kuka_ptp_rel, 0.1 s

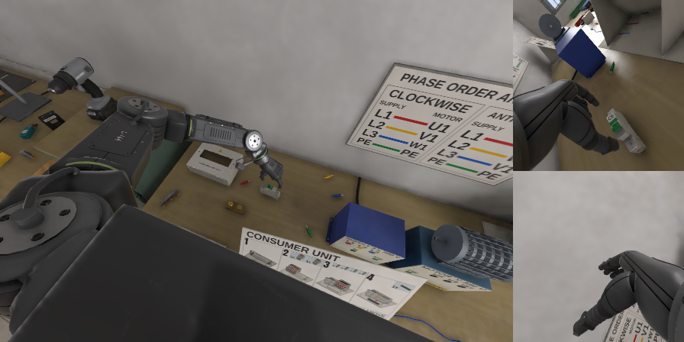R joints 4 75 46 132 56 -66 136, 448 -381 1493, 85 52 8, 53 -84 -15, 81, tips 13 -10 103, 18 89 104, 3 89 105, -11 90 102, -24 88 86. L joints 68 38 -107 84 116 -38 -73, 456 103 884, 0 -1 -100, 12 99 0, 40, tips 13 -3 105, 13 -75 105, 6 -36 62, -8 -34 55, -18 -33 50. Torso joints 860. Base. Head 22 58. Camera 117 25 1515, 49 20 -85, 38 -93 0

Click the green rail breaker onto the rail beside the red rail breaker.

L: PTP_REL {A1 -0.67, A2 -0.26, A3 -0.32, A4 -0.25, A5 -0.43, A6 1.54, A7 1.16}
